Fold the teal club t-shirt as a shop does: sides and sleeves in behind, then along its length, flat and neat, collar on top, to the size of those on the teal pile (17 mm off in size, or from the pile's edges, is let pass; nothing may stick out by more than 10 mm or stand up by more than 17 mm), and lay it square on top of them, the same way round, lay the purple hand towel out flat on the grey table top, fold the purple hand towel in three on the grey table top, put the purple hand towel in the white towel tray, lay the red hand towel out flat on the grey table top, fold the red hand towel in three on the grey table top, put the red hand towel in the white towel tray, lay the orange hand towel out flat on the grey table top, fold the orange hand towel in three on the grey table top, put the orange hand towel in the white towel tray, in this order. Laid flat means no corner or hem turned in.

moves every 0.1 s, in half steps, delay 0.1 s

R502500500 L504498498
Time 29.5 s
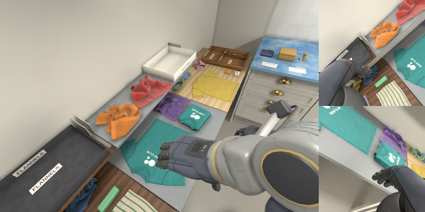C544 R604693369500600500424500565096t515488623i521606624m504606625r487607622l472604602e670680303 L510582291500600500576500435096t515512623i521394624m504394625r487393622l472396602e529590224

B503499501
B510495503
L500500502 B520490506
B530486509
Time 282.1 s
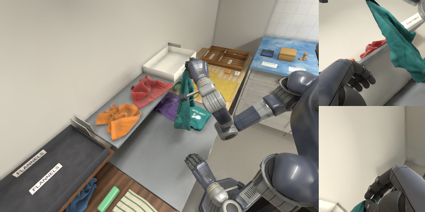C544 R526596414483547587490412546000t515544622i521557625m504557625r487552622l473554609e572663373 L527680339466564568529576443049t515485624i521421625m504421625r487420621l473418609e614672325

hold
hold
R504498500500498502500 L500500496
R506500504500486500500 L492496484498498498500
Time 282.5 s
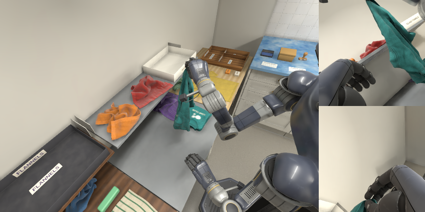C544 R526596414482547587490412546000t515544622i521557625m504557625r487552622l473554609e572664373 L527681339466564568529576443049t515485624i521421625m504421625r487420621l473418609e614672325

R510500506500472500500 L480492470496494498500t500499500m500501500r500501500l500501500
R512498506500466500500 L476492464494494498500
R510498506500466500500 L476492464494494496500t500498500i500501500l500501500
R510500506500468502500 L474492466496494496500t500499500
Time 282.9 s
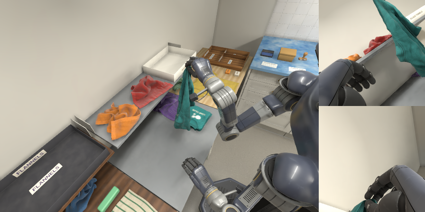C544 R527596415463547580479412542000t515544622i521557625m504557625r487552622l473554609e575668374 L522679332465568564533573441048t515484624i521421625m504422625r487421621l473419609e608678321

R510498506500468502500 L474492466496494498500r500501500l500501500
R510498506500466500500 L476494468494492498500m500501500
R510498506500466500500 L476494468494492496500l500501500e466522482
R510500506500468500500 L476492468496494496500i500501500e462522478
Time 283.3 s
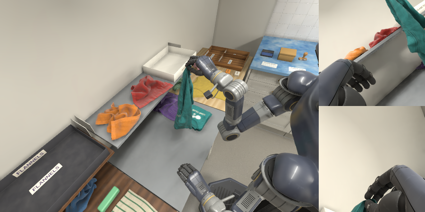C544 R527596416444547568470412536000t515543622i521557625m504557625r487552622l473554609e578671377 L516678324463571560538570440047t515484624i521422625m504422625r487422622l472420609e601684317

R508500504500468500500 L476492468496494498500r500501500l500501500
R506498504500466502500 L476494468494494498500t501495500i500503500m500502500
R506498504498466502500 L476494468494494496500t501500500i500501500m500501500r500501500l500501500
R506498504498466500500 L476494470494494496500t500496500i500502500m500502500
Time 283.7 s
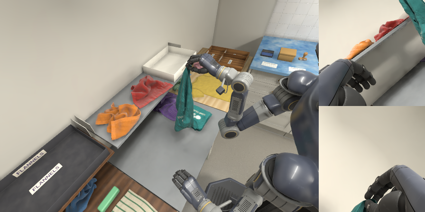C544 R528596417427547550461412527000t515543622i521557625m504556625r487552622l473554609e579672382 L509677316463575555543566439043t515482624i521424625m504424625r487423622l472421609e593688310

R506498504500466500500 L478496470494494498500t500501500i500501500m500501500r500501500l500501500
R506500504500466500500 L478496470496494498500
R506500502500466500500m500496499 L478496470496492496500t500501500r500501500l500501500
R504498502500466502500 L476496472494492496500
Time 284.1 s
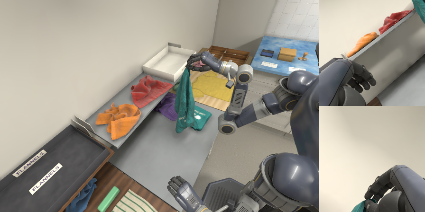C544 R528596417418547532456412517000t515543622i521557625m504556625r487552622l473554609e579671389 L505676310463578551548563439042t515482624i521425625m504425625r487424622l472422609e587691304

R504498504500466502500 L476496472494494498500r500501500l500501500
R504498504500466500500l500499500 L478496472496494498500t500499500
R504498502500466500500e496488526 L478496472496494498500r500501500l500501500
R502498502498466500500 L478496472494494498500t500495500i500503500m500502500
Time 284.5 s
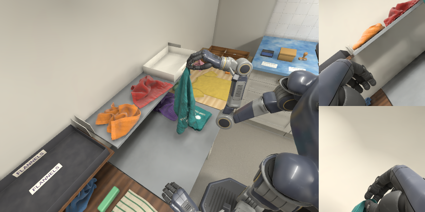C544 R528596418412547511454412505000t515543622i521557625m504556625r487552622l472553609e579669396 L499676304462580546552560439042t515482624i521425625m504425625r487424622l472423609e581693298

R502500502498468500500 L478498472494494496500t500499500i500501500m500501500
R504508500500478500500 L478498472494494496500
R502518498500490498500 L478498474496494496500
R500534496500496496500 L478498474496494496500
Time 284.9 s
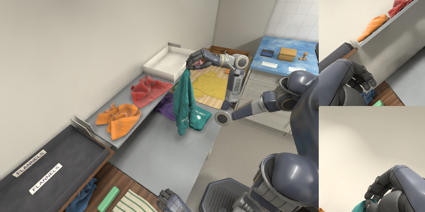C544 R528599417412548496452412498000t515543622i521557625m504556625r487552622l473553609e580669399 L493676297463583541557555439040t515480624i521426625m504426625r487425622l472423609e575693292

R500546494500498494500 L476498474496494498500
R500556494500496496500 L476498476496494498500
R498562494500496496500 L478498476496494496500
R498562494500496496500 L482498478496494496500
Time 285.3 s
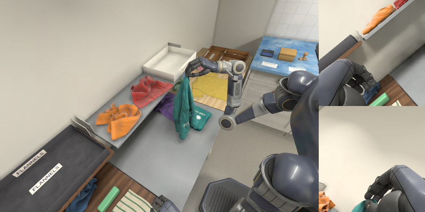C544 R527610416414551494449414497000t515543622i521557625m504556625r487552622l473553609e588678394 L488676292464585537561552440040t515481624i521426625m504426625r487425622l472423609e570693286

R498558492500496496500 L484498478496494496500
R496554490500498494500 L486498476496496498500
R492550488502498494500 L486498476496500498500
R490550482502498496500 L486498478496500496500
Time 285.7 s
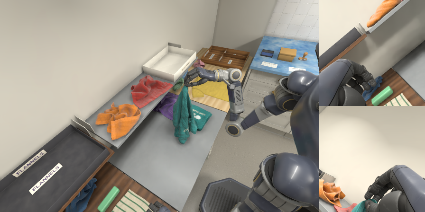C544 R526623414416554492446416495000t515543622i521557625m504556625r487552622l473553609e597684389 L484676287465587534563549440040t515481624i521426625m504426625r487425622l472423609e565692282

R488550476500498496500 L486498478
R484548472500498496500 L488498478496500498500
R482548470500498496500 L488498478496500498500e486494474
R480550466500498496500 L488498478496500496500
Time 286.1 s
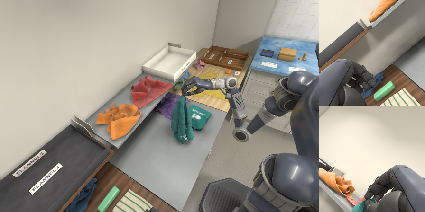C544 R522634408418557491444418494000t515543622i521557625m504556625r487552622l473553609e607689383 L481675282467589531565546439040t515481624i521426625m504426625r487425622l472423609e561691277

R478550462500498496500 L488498478
R476548460502498496500 L488498480498500498500
R474548458502498496500 L490500482496500498500
R472548456500500496500 L490498482496500496500
